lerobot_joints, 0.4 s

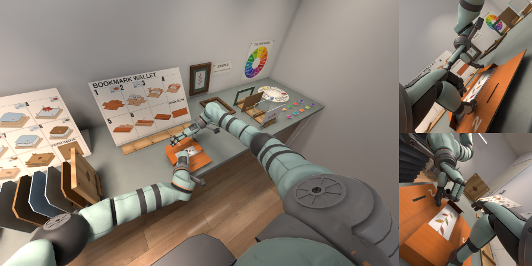R joints 45 45 -29 57 142 -98 -62, 525 -253 35, -1 34 -94, 0 94 34, 81, tips 13 -32 89, 18 110 90, 4 111 91. L joints 67 -3 -89 71 4 -74 119, 465 -219 21, 50 -25 -83, -74 37 -56, 0, tips 14 -20 102, 16 -27 66, 5 -30 61. Torso joints 251. Base. Camera 123 -46 579, 57 -41 -72, -53 -85 6
{"right_j1.pos": 45.0, "right_j2.pos": 44.5, "right_j3.pos": -28.8, "right_j4.pos": 56.6, "right_j5.pos": 142.3, "right_j6.pos": -97.9, "right_j7.pos": -61.7, "right_grip.pos": 100, "right_thumb_x.pos": 12.5, "right_thumb_y.pos": -31.5, "right_thumb_z.pos": 88.6, "right_index_x.pos": 17.9, "right_index_y.pos": 110.0, "right_index_z.pos": 89.8, "right_middle_x.pos": 3.8, "right_middle_y.pos": 110.8, "right_middle_z.pos": 90.7, "left_j1.pos": 66.9, "left_j2.pos": -2.8, "left_j3.pos": -89.2, "left_j4.pos": 71.2, "left_j5.pos": 3.9, "left_j6.pos": -74.1, "left_j7.pos": 119.2, "left_grip.pos": 0, "left_thumb_x.pos": 13.6, "left_thumb_y.pos": -20.1, "left_thumb_z.pos": 102.4, "left_index_x.pos": 16.0, "left_index_y.pos": -27.2, "left_index_z.pos": 66.3, "left_middle_x.pos": 4.7, "left_middle_y.pos": -29.9, "left_middle_z.pos": 60.8, "t1.pos": 251.3, "forward.pos": 0.0, "left.pos": 0.0, "turn_left.pos": 0.0}

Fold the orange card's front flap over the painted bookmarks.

{"right_j1.pos": 45.0, "right_j2.pos": 44.0, "right_j3.pos": -28.9, "right_j4.pos": 56.8, "right_j5.pos": 141.9, "right_j6.pos": -97.3, "right_j7.pos": -61.5, "right_grip.pos": 100, "right_thumb_x.pos": 13.1, "right_thumb_y.pos": -30.9, "right_thumb_z.pos": 89.4, "right_index_x.pos": 17.7, "right_index_y.pos": 109.2, "right_index_z.pos": 90.4, "right_middle_x.pos": 3.2, "right_middle_y.pos": 110.9, "right_middle_z.pos": 90.6, "left_j1.pos": 66.7, "left_j2.pos": -3.2, "left_j3.pos": -89.7, "left_j4.pos": 69.8, "left_j5.pos": 3.1, "left_j6.pos": -73.4, "left_j7.pos": 119.7, "left_grip.pos": 4, "left_thumb_x.pos": 13.1, "left_thumb_y.pos": -13.5, "left_thumb_z.pos": 103.7, "left_index_x.pos": 16.0, "left_index_y.pos": -27.0, "left_index_z.pos": 66.6, "left_middle_x.pos": 4.7, "left_middle_y.pos": -29.4, "left_middle_z.pos": 61.0, "t1.pos": 251.0, "forward.pos": 0.0, "left.pos": 0.1, "turn_left.pos": 0.0}
